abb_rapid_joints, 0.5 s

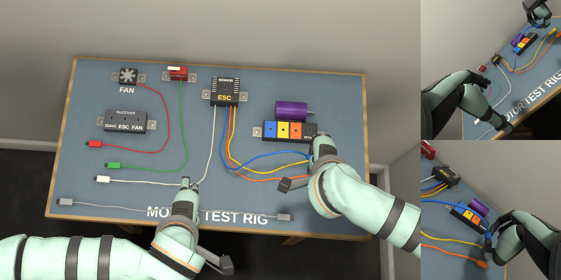R joints 124 73 -92 111 -132 86 -122, 602 -185 85, 4 4 -100, 98 -21 3, 2, tips 14 28 90, 17 47 92, 6 37 53. L joints 142 61 -86 122 121 -100 123, 472 54 157, 0 0 -100, -100 0 0, 81, tips 13 10 103, 18 -89 104, 3 -90 105. Torso joints 112. Base. Camera 343 9 979, 31 1 -95, 3 -100 -1
T_ROB_R: MoveAbsJ [124.4,72.9,-91.8,110.9,-131.9,85.9,-122.4], vmax, fine, tool0;
T_ROB_R: g_MoveTo 1.9;
T_ROB_R: Set_thumb [14.3,27.6,90.3];
T_ROB_R: Set_index [17.2,47.3,92.0];
T_ROB_R: Set_middle [5.6,36.9,53.2];
T_ROB_L: MoveAbsJ [142.0,60.6,-85.7,121.8,120.6,-100.2,123.4], vmax, fine, tool0;
T_ROB_L: g_MoveTo 80.6;
T_ROB_L: Set_thumb [12.7,10.3,103.3];
T_ROB_L: Set_index [17.8,-89.0,104.3];
T_ROB_L: Set_middle [3.4,-89.5,105.2];
Set_torso [111.6];
Set_base [0.0,0.0,0.0];

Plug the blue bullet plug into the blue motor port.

T_ROB_R: MoveAbsJ [112.8,73.4,-81.8,105.4,-127.0,66.7,-109.8], vmax, fine, tool0;
T_ROB_R: g_MoveTo 0.0;
T_ROB_R: Set_thumb [17.3,34.6,87.3];
T_ROB_R: Set_index [17.0,40.2,87.7];
T_ROB_R: Set_middle [5.6,37.4,52.7];
